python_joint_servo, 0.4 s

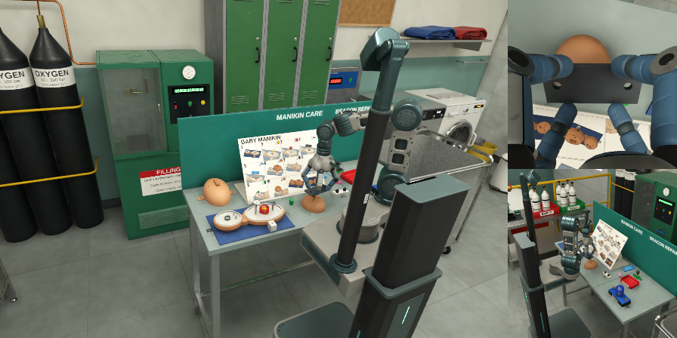R joints 79 -118 -4 124 1 60 -16, 312 13 126, 0 -1 -100, 58 81 -1, 60, tips 0 -40 157, 39 0 157, 0 39 157, -39 0 157. Torso joints 586. Base. Camera -634 792 836, 79 -39 -47, -42 -91 5
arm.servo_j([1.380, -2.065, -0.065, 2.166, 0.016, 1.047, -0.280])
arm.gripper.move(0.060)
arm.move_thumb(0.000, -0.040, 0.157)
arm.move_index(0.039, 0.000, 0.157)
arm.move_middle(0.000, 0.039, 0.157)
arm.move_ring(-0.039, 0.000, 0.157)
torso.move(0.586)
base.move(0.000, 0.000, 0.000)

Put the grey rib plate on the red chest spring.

arm.servo_j([1.114, -2.095, 0.153, 1.902, -0.004, 1.086, 0.145])
arm.gripper.move(0.045)
arm.move_thumb(0.000, -0.029, 0.154)
arm.move_index(0.023, 0.000, 0.152)
arm.move_middle(0.000, 0.023, 0.152)
arm.move_ring(-0.023, 0.000, 0.152)
